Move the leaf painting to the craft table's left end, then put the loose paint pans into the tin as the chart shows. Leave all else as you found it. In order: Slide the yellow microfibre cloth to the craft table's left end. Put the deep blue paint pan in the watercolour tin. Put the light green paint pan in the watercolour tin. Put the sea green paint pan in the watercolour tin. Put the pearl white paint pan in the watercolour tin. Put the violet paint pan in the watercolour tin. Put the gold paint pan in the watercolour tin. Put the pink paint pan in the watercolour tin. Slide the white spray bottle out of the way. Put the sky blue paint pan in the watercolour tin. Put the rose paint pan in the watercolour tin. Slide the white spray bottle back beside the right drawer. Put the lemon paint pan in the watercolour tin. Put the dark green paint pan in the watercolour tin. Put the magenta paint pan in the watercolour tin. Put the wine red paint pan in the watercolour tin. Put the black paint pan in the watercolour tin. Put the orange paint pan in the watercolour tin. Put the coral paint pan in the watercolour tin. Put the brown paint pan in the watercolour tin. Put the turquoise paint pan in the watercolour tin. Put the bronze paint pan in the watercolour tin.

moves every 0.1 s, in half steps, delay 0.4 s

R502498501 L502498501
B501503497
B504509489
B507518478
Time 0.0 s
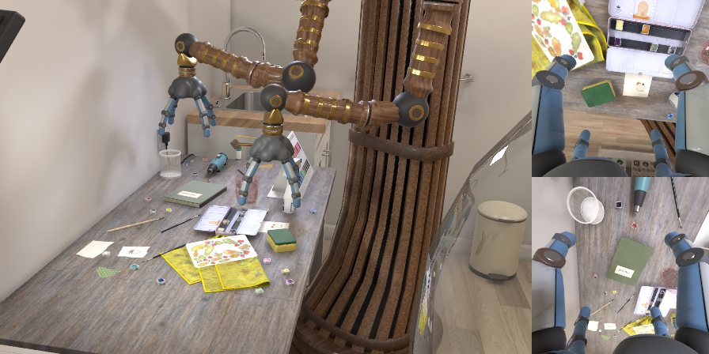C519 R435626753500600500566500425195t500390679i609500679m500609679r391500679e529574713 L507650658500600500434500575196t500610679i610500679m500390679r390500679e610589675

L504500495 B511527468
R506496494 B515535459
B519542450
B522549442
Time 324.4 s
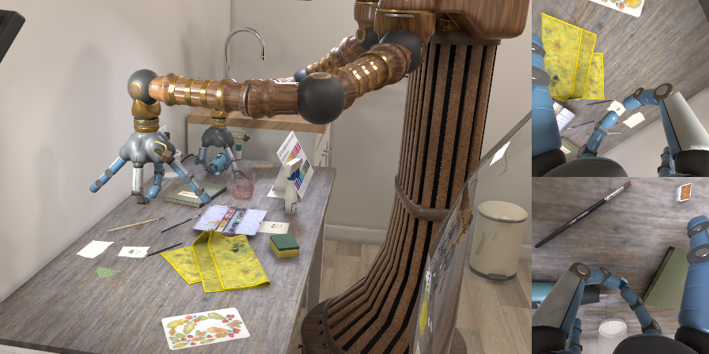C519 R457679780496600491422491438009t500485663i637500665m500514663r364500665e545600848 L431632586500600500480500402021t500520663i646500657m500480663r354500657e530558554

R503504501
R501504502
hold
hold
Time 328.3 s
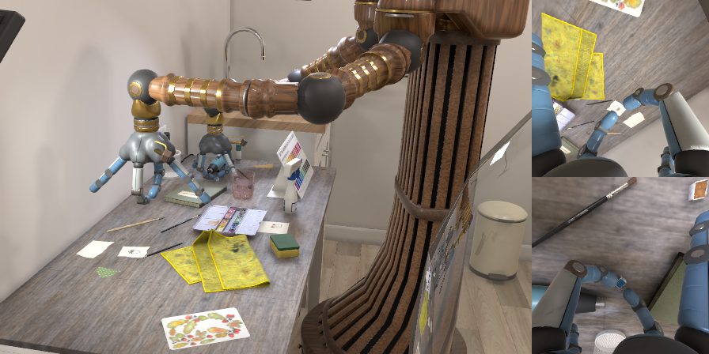C519 R457684780502600497423500436021t500480663i644500659m500520663r354500658e539600844 L431632586500600500480500402021t500520663i646500657m500480663r354500657e530558554

Rt500505500
Rt500505500m500494500
Rt500505500m500494499
Rt500505500m500494499
Rt500502498i501500499m500497497r502500502
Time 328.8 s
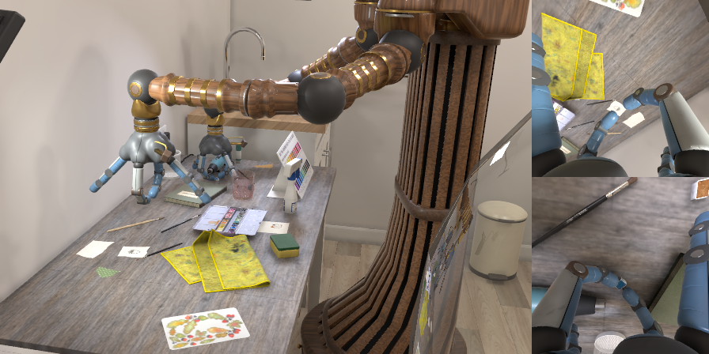C519 R457684780502600497423500436016t500483663i644500660m500518664r354500658e539600843 L431632586500600500480500402021t500520663i646500657m500480663r354500657e530558554

Ri499500500r505500504
Ri499500501r506500505
Rr506500505
hold
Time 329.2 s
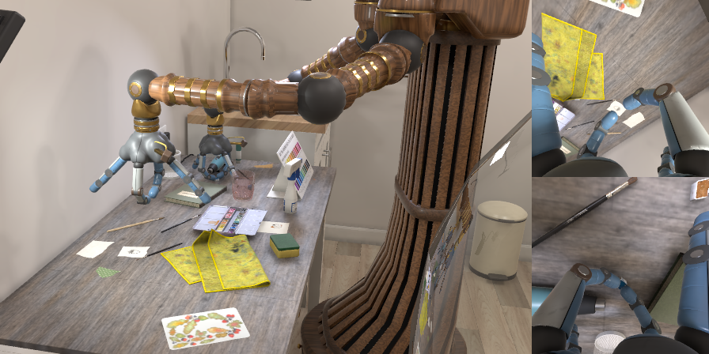C519 R457684780502600497423500436008t500486665i643500660m500514665r354500658e539600844 L431632586500600500480500402021t500520663i646500657m500480663r354500657e530558554

Ri500500499r503500502
hold
hold
R501488502i497500503r500500501e489488500
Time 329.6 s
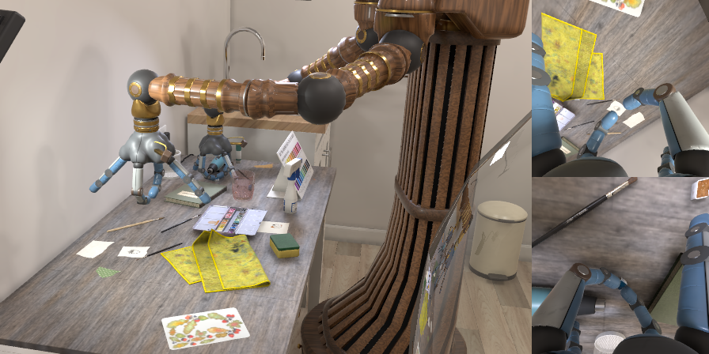C519 R457684780502600497423500436009t500486664i640500663m500514664r360500662e539600843 L430632586500600500480500402021t500520663i646500657m500480663r354500657e530558554

R501472502500498500500
R502452499500496500500
R503434497502496499500t500502498i500500499m500497498r498500498
R503410488502492499500i503500498
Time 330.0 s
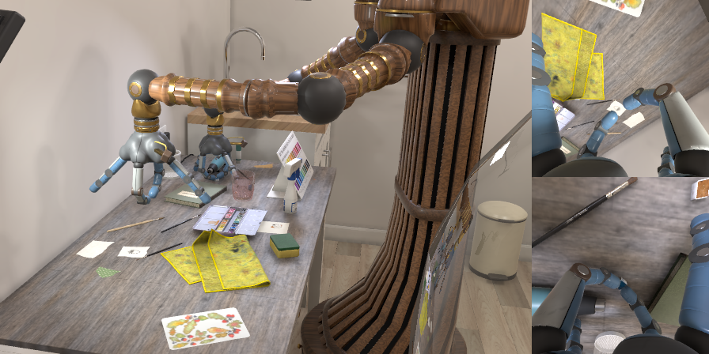C519 R457684780502600497423500436009t500486664i640500662m500514664r363500665e539600843 L431632586500600500480500402021t500520663i646500657m500480663r354500657e530558554

R506396474501488497500i502500498e465450504
R511410443501486497500i498500501e451456486
R517436412504486498500e439470465
R521464391504484498500
